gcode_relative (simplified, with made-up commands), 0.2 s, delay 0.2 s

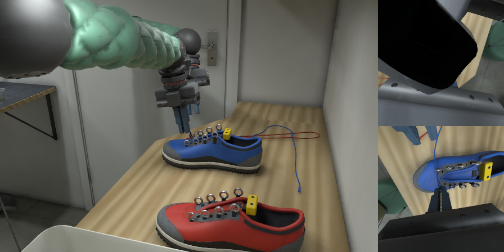R 716 218 111, 18 -4 -98, 98 -11 18, 4. L 725 326 125, 14 -39 -91, -98 11 -19, 14. Base. Camera 863 -609 467, -15 91 -38, 99 15 -1

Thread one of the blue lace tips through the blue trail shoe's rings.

T1 G91 G1 X-1.1 Y-1.7 Z1.5 A9.4 B4.8 C3.5 S0.4
T2 G91 G1 X-6.7 Y-13.1 Z8.0 A2.6 B-3.5 C0.4 S14.2
